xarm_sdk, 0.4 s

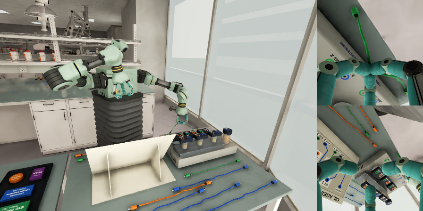R 371 -173 405, 0 26 -97, 0 97 26, 39, tips 0 -28 133, 24 14 132, -24 14 132. L 471 277 111, 0 0 -100, -87 50 0, 0, tips 0 7 133, 6 -4 133, -6 -4 133. Base. Camera 1111 -677 658, -64 69 -33, 72 69 4
right.set_servo_cartesian([370.8, -173.5, 405.4, 165.0, 0.1, 179.8])
right.set_gripper_position(236)
right.move_thumb(0.0, -27.9, 132.6)
right.move_index(23.8, 14.1, 132.4)
right.move_middle(-23.8, 14.0, 132.4)
left.set_servo_cartesian([470.9, 277.2, 111.4, -179.8, -0.1, -120.0])
left.set_gripper_position(0)
left.move_thumb(0.0, 7.3, 133.5)
left.move_index(5.7, -3.7, 133.0)
left.move_middle(-6.3, -3.7, 132.7)
base.move(0.0, 0.0, 0.0)

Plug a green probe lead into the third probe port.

right.set_servo_cartesian([370.4, -173.0, 405.2, 165.0, 0.1, 179.8])
right.set_gripper_position(237)
right.move_thumb(0.0, -28.1, 132.7)
right.move_index(24.0, 14.3, 132.5)
right.move_middle(-24.0, 14.3, 132.5)
left.set_servo_cartesian([471.2, 278.1, 190.0, -179.9, -0.3, -140.1])
left.set_gripper_position(86)
left.move_thumb(0.0, -10.4, 117.9)
left.move_index(-16.5, 9.0, 109.7)
left.move_middle(15.7, 8.4, 110.3)
